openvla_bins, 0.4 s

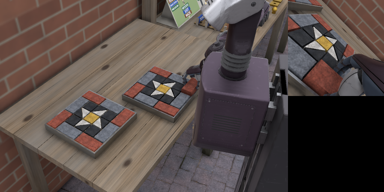R 217 -51 1515, 0 75 66, -83 -36 41, 45, tips 13 10 104, 20 68 105, 5 68 105, -8 35 47, -18 35 43. Base. Camera 1002, 0 -76 -65

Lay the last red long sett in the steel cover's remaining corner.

128 130 129 128 128 128 96 128 128 128 128 128 128 128 128 128 128 128 128 128 128 128 128 128 128
